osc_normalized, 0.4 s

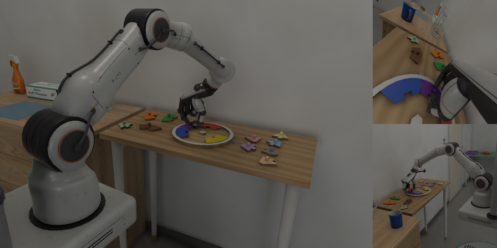R 733 62 20, 1 0 -100, 26 97 1, 10, tips 24 44 154, 25 89 157, 9 61 98, -14 57 86, -31 57 77. Base. Camera -297 -545 469, 80 49 -35, 53 -85 2

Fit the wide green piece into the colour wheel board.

[0.003, 0.013, 0.137, -0.001, 0.000, -0.035, 0.85, 0.000, 0.000, 0.000, 0.000, 0.000, 0.000, 0.000, 0.007, 0.022, 0.000, -0.002, 0.013, 0.000, 0.003, 0.028, 0.000, 0.000, 0.000]
